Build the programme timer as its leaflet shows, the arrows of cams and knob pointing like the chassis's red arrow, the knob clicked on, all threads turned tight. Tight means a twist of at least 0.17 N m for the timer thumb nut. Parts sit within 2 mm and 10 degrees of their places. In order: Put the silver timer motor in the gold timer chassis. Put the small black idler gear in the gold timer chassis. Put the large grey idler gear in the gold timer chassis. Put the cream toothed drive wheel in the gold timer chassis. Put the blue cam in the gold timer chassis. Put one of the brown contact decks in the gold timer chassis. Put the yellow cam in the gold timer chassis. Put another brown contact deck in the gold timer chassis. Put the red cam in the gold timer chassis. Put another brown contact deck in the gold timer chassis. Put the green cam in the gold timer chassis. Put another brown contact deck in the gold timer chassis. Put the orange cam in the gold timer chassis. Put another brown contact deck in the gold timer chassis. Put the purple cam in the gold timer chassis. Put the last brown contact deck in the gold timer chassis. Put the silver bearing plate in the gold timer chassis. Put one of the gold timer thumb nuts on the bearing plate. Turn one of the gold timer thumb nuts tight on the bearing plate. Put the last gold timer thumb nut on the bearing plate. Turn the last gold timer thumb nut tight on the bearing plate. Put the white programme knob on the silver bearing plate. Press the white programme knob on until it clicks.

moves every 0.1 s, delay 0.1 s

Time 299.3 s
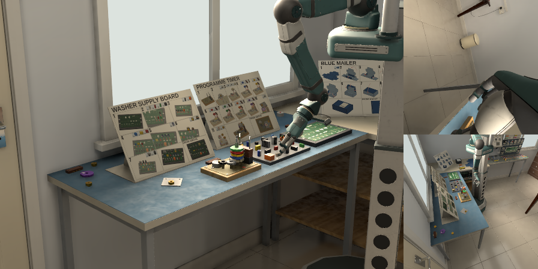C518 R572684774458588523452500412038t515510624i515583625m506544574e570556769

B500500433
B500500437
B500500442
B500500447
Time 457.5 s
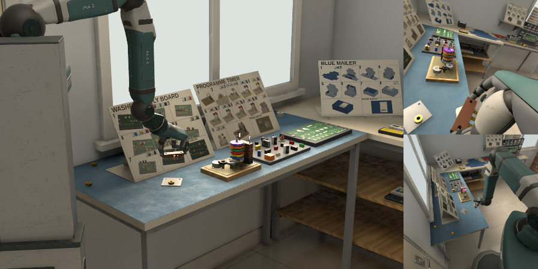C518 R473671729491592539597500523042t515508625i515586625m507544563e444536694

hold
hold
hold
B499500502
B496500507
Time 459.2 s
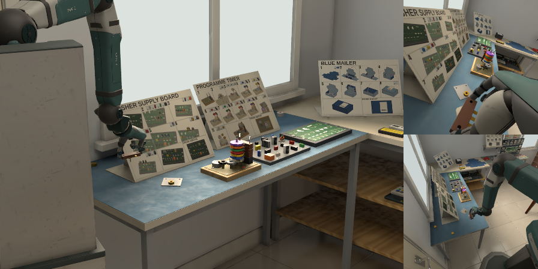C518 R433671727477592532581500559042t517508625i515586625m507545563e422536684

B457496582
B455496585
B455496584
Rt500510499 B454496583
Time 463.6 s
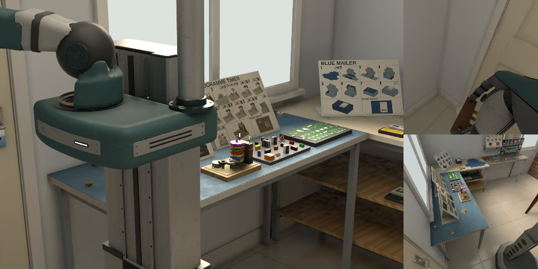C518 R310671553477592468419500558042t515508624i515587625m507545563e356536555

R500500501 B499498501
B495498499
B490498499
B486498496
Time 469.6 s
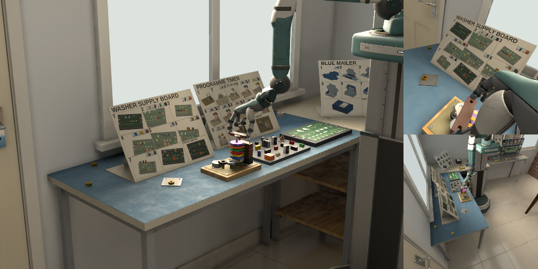C518 R532671783477592468418500557042t515508625i515587625m507545563e577536785

hold
hold
hold
R504500511500503500500 B500500500
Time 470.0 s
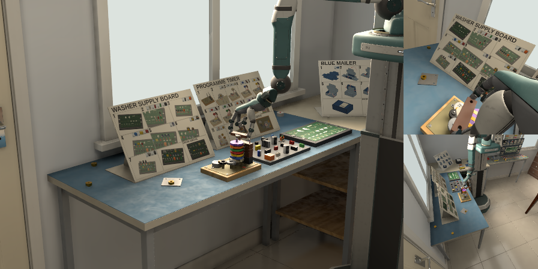C518 R533671784477592468418500558042t515508625i515587625m507545563e578536786

R508500523499506500500
R511500534499509500500
R513500539499510500500
R511500535500509500500
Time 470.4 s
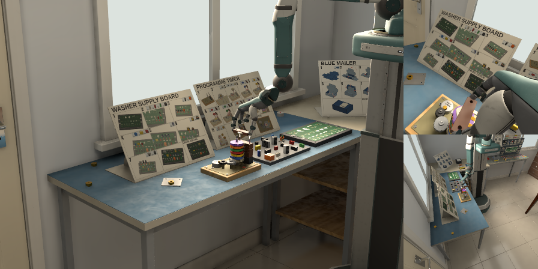C518 R536671795474591469424500565042t515508625i515587625m507545563e579536792

R508499525500506501500
R505500514500504500500
hold
hold
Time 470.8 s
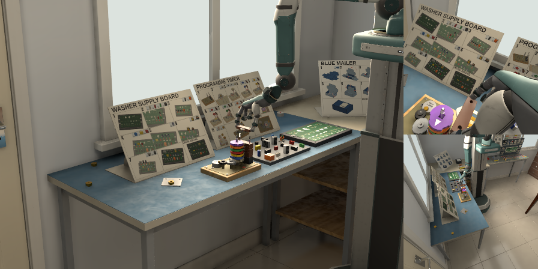C518 R539671803471591471430501571042t515508625i515587625m507545563e581536799

hold
R500505500501499500500
R500510500502498500500
R500510500
R501508500501499500500
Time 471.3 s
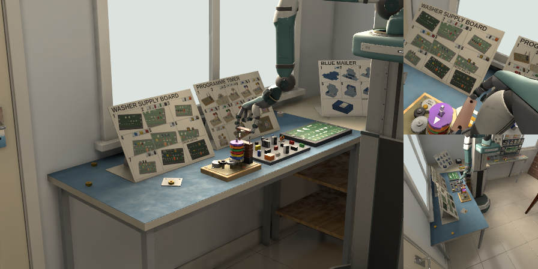C518 R539673804472592472429500570042t515508625i515587625m507545563e581538799

hold
R500501500
hold
hold
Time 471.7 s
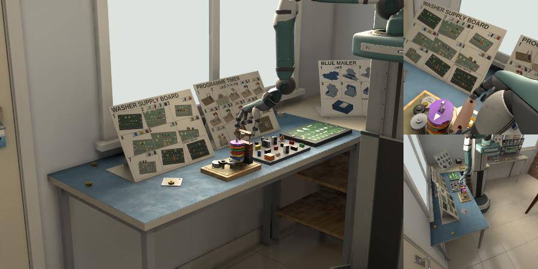C518 R539675804472592472428499570042t515508625i515587625m507545563e580540799

R500502500500501501500
R500504500499501502500
R500505500
R500505500
R500504500500500500500
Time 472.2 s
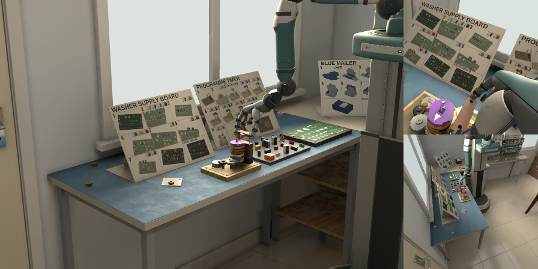C518 R539676804470591472429498570042t516508625i515587625m507545563e580542799

hold
hold
R500494500
R500487500
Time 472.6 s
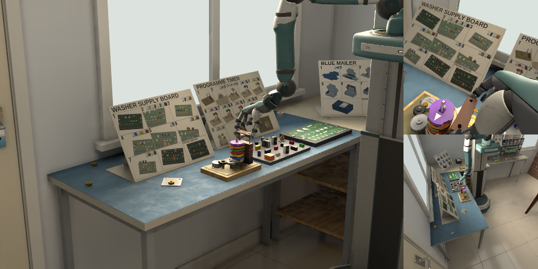C518 R539676804470591472429498571042t516508625i515586625m507545563e580542799

R500489500
hold
hold
hold
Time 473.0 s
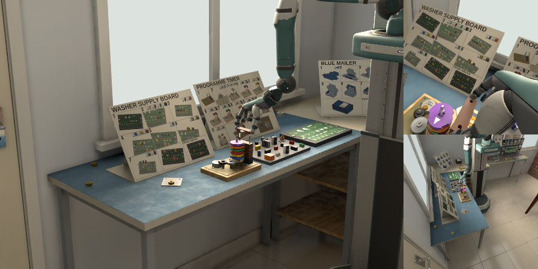C518 R539673804470591472429498570042t516508625i515586625m507545563e581539799

R495496495498501501500
R491493492497501503500
R493494494498501502500
R497498498
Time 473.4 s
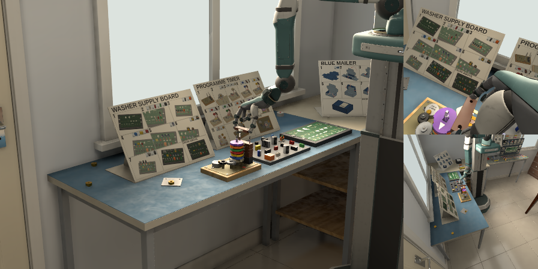C518 R536671801468590470430499571042t516508625i515586625m507545563e580538798

hold
hold
R500500499 B499500500
B493500498
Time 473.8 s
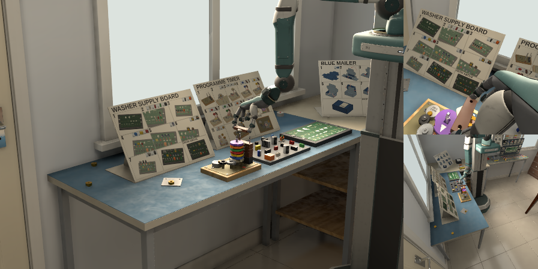C518 R536671801467590470430499571042t516508625i515586625m507545563e580538798

B485500496
B483500496
B490500498
hold
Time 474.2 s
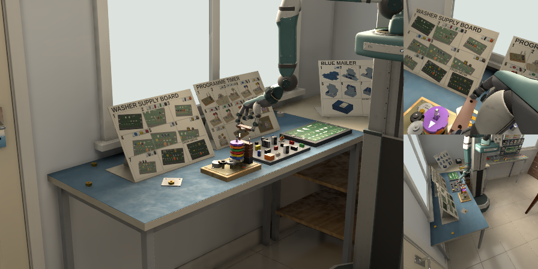C518 R540671807467589470431499572042t516508625i515586625m507545563e584538802

hold
hold
hold
hold
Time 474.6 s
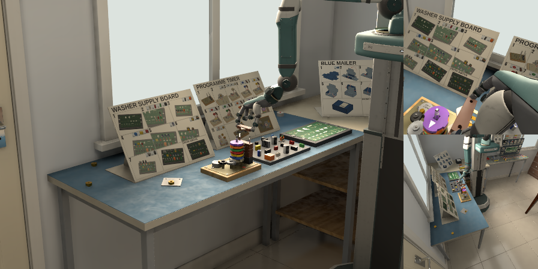C518 R540671806467590470431499572042t516508625i515586625m507545563e584538802

hold
hold
R499505497500499500500
R498509494
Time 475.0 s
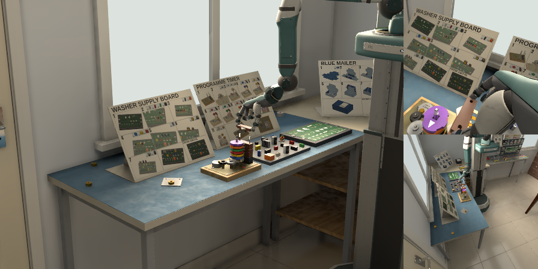C518 R540671806467590470431499572042t516508625i515586625m507545563e584538802

R498511492500499501500
R498509493500499501500
R499505496
hold
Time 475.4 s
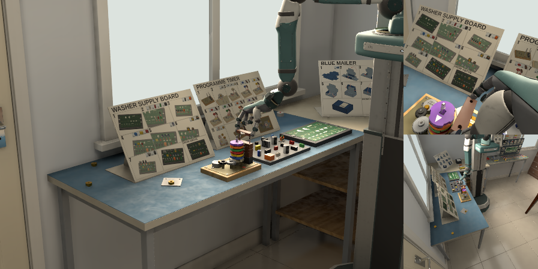C518 R539675803467589469429499571042t516508625i515586625m507545563e583542800

hold
R500501501
R500503501
R501504501
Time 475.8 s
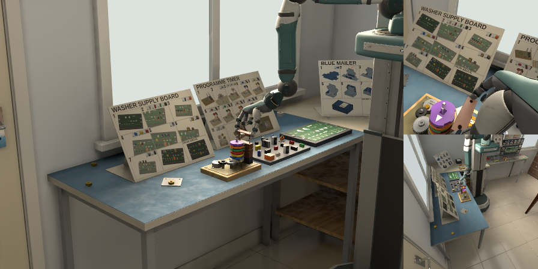C518 R539676803467589469429498571042t516508625i515586625m507545563e583543800

R501504501
hold
hold
R500500500
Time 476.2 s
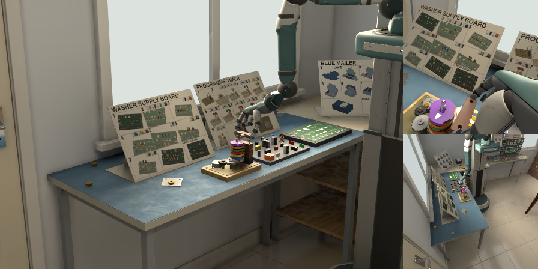C518 R539677804467589469429498571043t516508625i515586625m507545563e583544801

hold
hold
R500503499
R500506499
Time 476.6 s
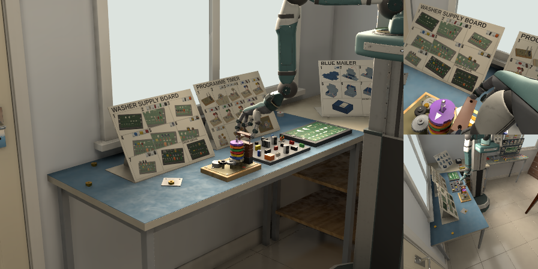C518 R539677803467589469429498571043t516508625i515586625m507545563e583544801

R500511500500500499500
R499514500
R500512500500500500500
R500508500
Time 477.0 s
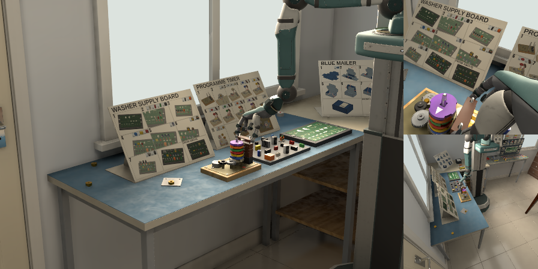C518 R539682803468589469429499571043t516508625i515586625m507545563e583549801

hold
hold
hold
Rt500507499i501493500
Rt500502500i500498500
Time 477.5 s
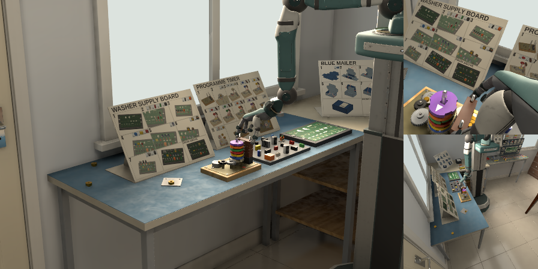C518 R539683803467589469429499571043t516508625i515586625m507545563e583550801

Rt500499500i500501500
Rt500497500i500503500
Rt500495500i500505500
Rt500494500i500506500m500499505
Ri500504500m500498507
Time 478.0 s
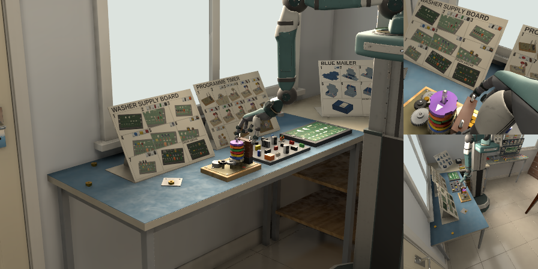C518 R539684803468589469429499571049t515504625i515591625m507545563e583550801

Rm500498508
R500498500m500500506
R500489500m500501504
R500479500m500501503
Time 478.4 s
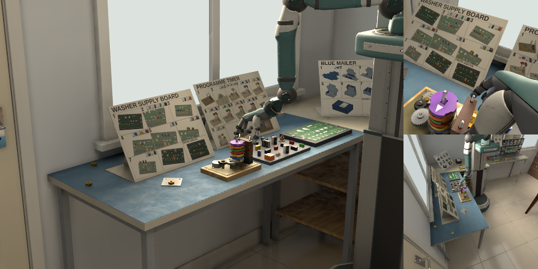C518 R539683803468589469429499571053t515501625i515593625m507543572e583550801

R500475500
R500478500
R500487499
hold
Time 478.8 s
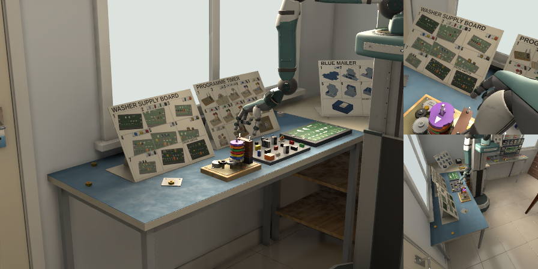C518 R539673804467589469429499571053t516501625i515593625m507544574e583541800

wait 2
R500500500
Rt500497500i500504500
Rt500492500i500508500
Rt500489499i500510499
Rt500491498i500508498
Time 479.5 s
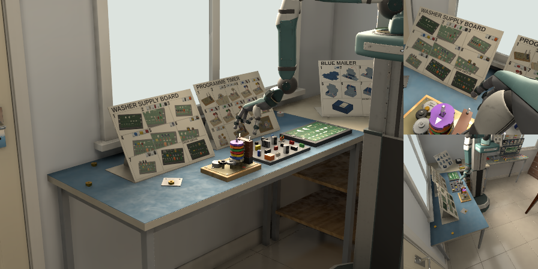C518 R539673803468589469429499571059t515497625i515598625m507544574e583540800

Ri500504499
hold
hold
hold
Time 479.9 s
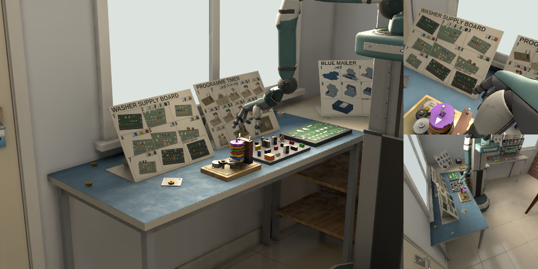C518 R539673803468589469429499571071t516488623i515605624m507544574e583540800

hold
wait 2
R506500509500502500500t500506501i500497501
R513499520500505500500t500516501i500489502
R521499532500508500500t500517497i500485501
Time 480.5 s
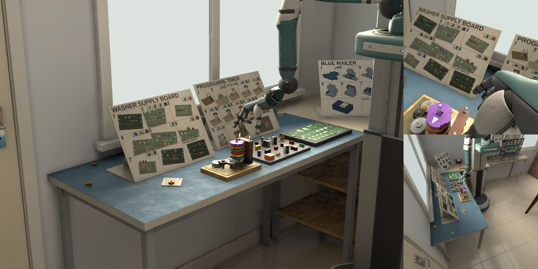C518 R541673806467589470431499572068t516491623i515604624m507544574e584540801

R529499539500511499500t499514492i500486497
R535499544500513499500t500514484i500489491
R538499544500513500500i501488483
R539499541500513500500t501512490i501490486
